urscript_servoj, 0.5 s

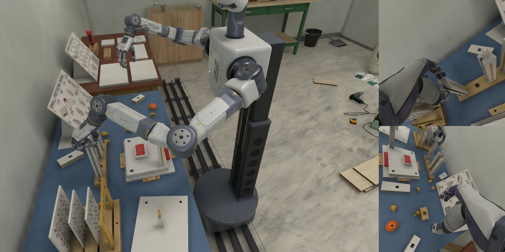R joints 41 71 -19 101 97 -83 -28, 500 -381 328, 0 0 -100, 65 76 0, 70, tips 16 4 125, 24 90 126, 6 89 125, -10 40 66, -22 39 60. L joints 66 26 -59 77 39 -76 43, 709 143 217, 0 0 -100, -100 0 0, 38, tips 15 -22 124, 24 -74 125, 7 -74 125, -10 -40 66, -21 -39 59. Torso joints 765. Base. Camera 476 942 895, -18 -76 -63, -97 24 -1
servoj([0.7236, 1.2307, -0.3363, 1.7609, 1.7002, -1.4544, -0.4901]) # right
rq_move(68) # right
set_thumb([0.016, 0.004, 0.125]) # right
set_index([0.024, 0.090, 0.126]) # right
set_middle([0.006, 0.089, 0.125]) # right
set_ring([-0.010, 0.040, 0.066]) # right
set_little([-0.022, 0.039, 0.060]) # right
servoj([1.1532, 0.4460, -1.0323, 1.3435, 0.6818, -1.3203, 0.7455]) # left
rq_move(155) # left
set_thumb([0.015, -0.022, 0.124]) # left
set_index([0.024, -0.074, 0.125]) # left
set_middle([0.007, -0.074, 0.125]) # left
set_ring([-0.010, -0.040, 0.066]) # left
set_little([-0.021, -0.039, 0.059]) # left
set_torso([0.765])
set_base([0.000, 0.000, 0.0000])

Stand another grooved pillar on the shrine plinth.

rq_move(69) # right
set_index([0.024, 0.089, 0.126]) # right
set_ring([-0.010, 0.040, 0.065]) # right
set_little([-0.021, 0.039, 0.060]) # right
servoj([1.1363, 0.4426, -1.0385, 1.3302, 0.6745, -1.2990, 0.7485]) # left
rq_move(241) # left
set_thumb([0.018, -0.056, 0.114]) # left
set_index([0.022, -0.053, 0.121]) # left
set_middle([0.006, -0.054, 0.120]) # left
set_ring([-0.010, -0.040, 0.064]) # left
set_little([-0.020, -0.039, 0.057]) # left
